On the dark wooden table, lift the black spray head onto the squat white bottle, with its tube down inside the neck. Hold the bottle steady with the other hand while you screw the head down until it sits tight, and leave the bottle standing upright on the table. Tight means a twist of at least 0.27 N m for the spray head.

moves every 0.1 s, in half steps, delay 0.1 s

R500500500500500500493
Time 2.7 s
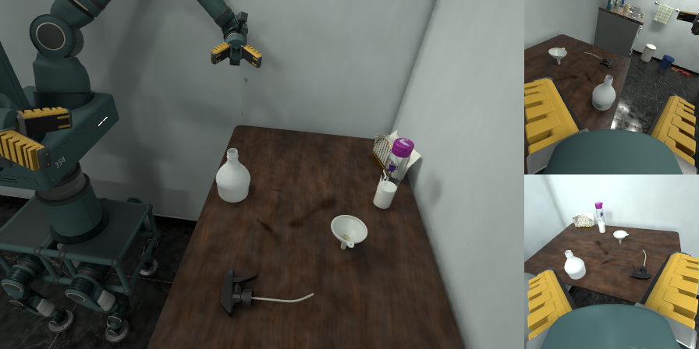C539 R423575354596521520522493403087e336495370 L485588477509518402401491490087e417524526

R508506497500502503500 L498506493500498500500
R521516495500504506486 L495516485499496499500
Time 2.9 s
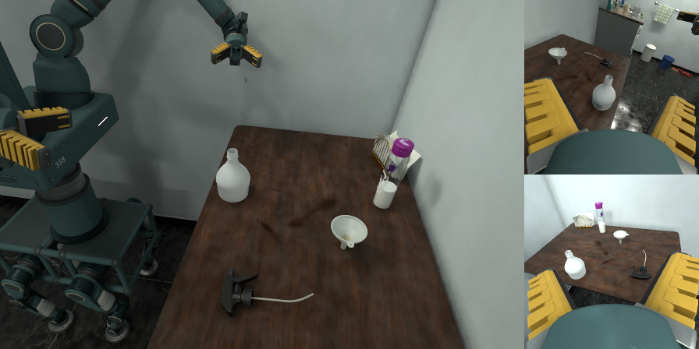C539 R424576354596522519521493403086e337495370 L485589477509518402401491489087e417524526

R545534489501506511500 L490536466496492496500
R569552481501508520492 L485558448494486495500
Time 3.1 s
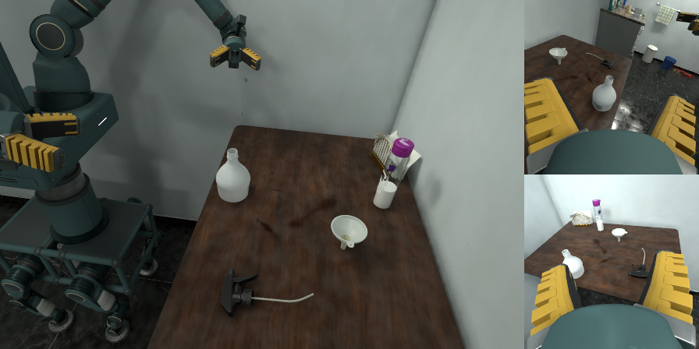C539 R428579353595525517519494402074e340496367 L484592473512516402401492487087e418525526

R588566478501512525500 L481572434494482495500
R595572476503514527491 L480576430494480495500
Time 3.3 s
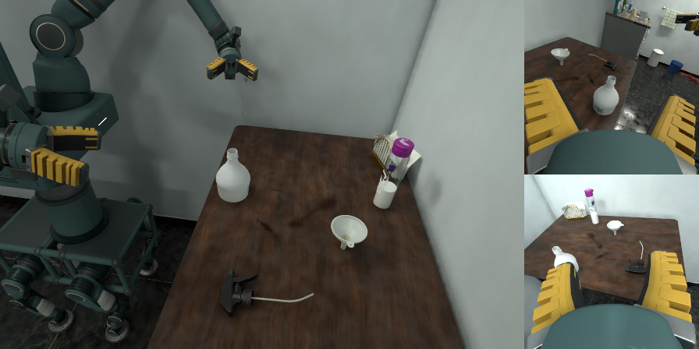C539 R437586350593534514516496401068e349499362 L482600466519513403402494480087e421528526

R597574477503514530500 L477580427493478493500
R598576476503514530493 L478582429493478493500
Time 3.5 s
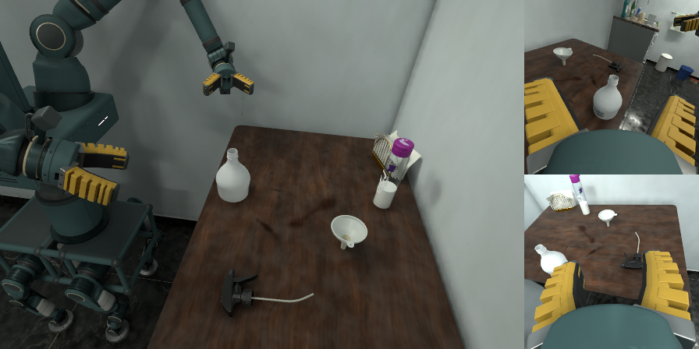C539 R448595348589544510512499401061e359503357 L479609458527510404404496472087e425533525

R597574474501516528500 L480582436493478493500
R598574476501516528500 L480588439491474492500e550584484
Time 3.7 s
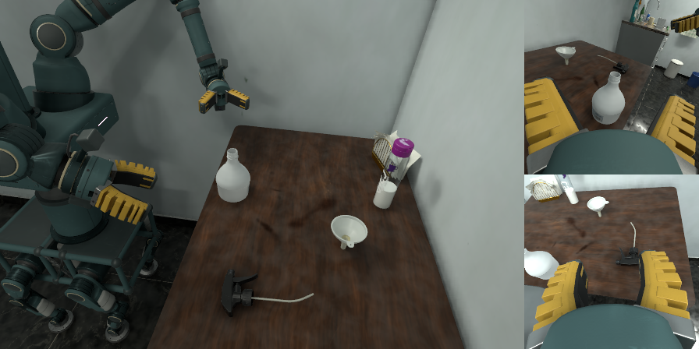C539 R458603345585553506506501400056e369508354 L477618451535506407406497465087e430541525

R597578477500514527500 L482588443491474492500
R592582476501514525500 L485586451491474492500
